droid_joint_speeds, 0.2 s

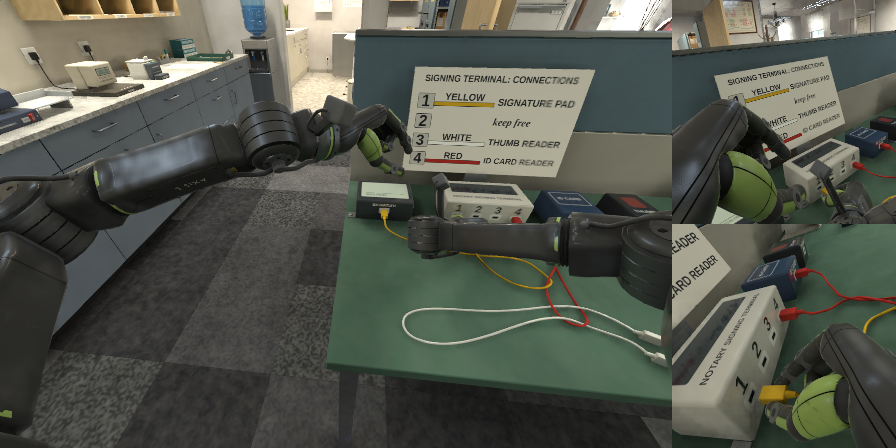R joints 95 26 -117 86 -145 95 7, 651 -255 37, 83 -13 -54, -13 -99 4, 4, tips 14 33 124, 15 60 126, 7 45 63, -10 43 56, -22 42 51. L joints 94 34 -76 106 -121 35 -109, 525 -63 261, 17 -71 -68, -80 31 -52, 16, tips 15 -26 124, 15 -69 126, 6 -44 74, -10 -40 66, -22 -39 59. Torso joints 273. Base. Head 5 39. Camera 108 8 453, 77 7 -63, 9 -100 0

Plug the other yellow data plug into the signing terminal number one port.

[-0.01, -0.04, 0.03, -0.11, 0.05, -0.03, -0.03, 1.00, 0.000, 0.000, 0.000, 0.000, 0.000, 0.000, 0.000, 0.000, 0.000, 0.000, 0.000, 0.000, 0.000, 0.000, 0.000, 0.00, 0.00, 0.00, 0.00, 0.00, 0.00, 0.00, 0.84, 0.000, 0.000, 0.000, 0.000, 0.000, 0.000, 0.000, 0.000, 0.000, 0.000, 0.000, 0.000, 0.000, 0.000, 0.000, 0.000, 0.000, 0.000, 0.00, 0.00, 0.00]
